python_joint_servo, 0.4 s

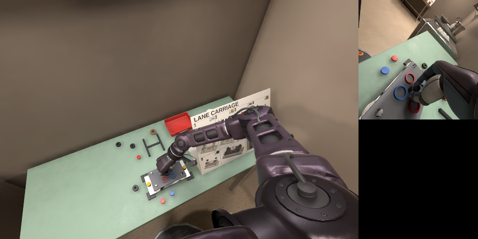R joints 53 43 -102 88 103 -30 -69, 376 -98 61, 1 0 -100, -5 100 0, 6, tips 13 26 104, 13 51 105, 6 38 53, -8 35 47, -18 35 43. Torso joints 864. Base. Camera 119 -36 759, 56 -27 -78, -44 -90 0
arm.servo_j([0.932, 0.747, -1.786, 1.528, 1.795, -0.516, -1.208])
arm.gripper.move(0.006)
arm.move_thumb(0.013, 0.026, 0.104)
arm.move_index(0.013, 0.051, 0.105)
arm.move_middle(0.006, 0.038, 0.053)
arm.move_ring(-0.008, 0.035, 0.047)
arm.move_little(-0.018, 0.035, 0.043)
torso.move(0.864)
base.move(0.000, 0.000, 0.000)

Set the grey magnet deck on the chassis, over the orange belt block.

arm.servo_j([0.930, 0.747, -1.780, 1.525, 1.805, -0.529, -1.228])
arm.gripper.move(0.011)
arm.move_thumb(0.013, 0.021, 0.105)
arm.move_index(0.013, 0.055, 0.106)
arm.move_ring(-0.009, 0.035, 0.048)
arm.move_little(-0.018, 0.034, 0.043)
